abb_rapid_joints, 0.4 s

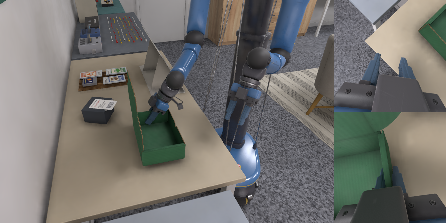R joints -21 16 70 -30 -68 63, 607 -128 845, 47 -32 -82, -57 -82 -1, 13. L joints 3 -2 117 1 -85 -1, 520 230 972, 51 1 -86, 2 -100 0, 42. Torso joints 762. Base. Camera 1183 480 1492, -62 -53 -58, -64 77 -1
T_ROB_R: MoveAbsJ [-20.9,16.3,69.7,-30.3,-67.5,63.2], vmax, fine, tool0;
T_ROB_R: g_MoveTo 13.2;
T_ROB_L: MoveAbsJ [2.7,-2.2,117.4,1.1,-84.7,-1.5], vmax, fine, tool0;
T_ROB_L: g_MoveTo 42.3;
Set_torso [762.4];
Set_base [0.0,0.0,0.0];

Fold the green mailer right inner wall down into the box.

T_ROB_R: MoveAbsJ [-20.6,16.1,69.9,-30.1,-67.3,63.1], vmax, fine, tool0;
T_ROB_R: g_MoveTo 3.9;
T_ROB_L: MoveAbsJ [2.3,-2.2,117.4,0.8,-84.7,-1.2], vmax, fine, tool0;
Set_base [-0.3,1.2,0.0];
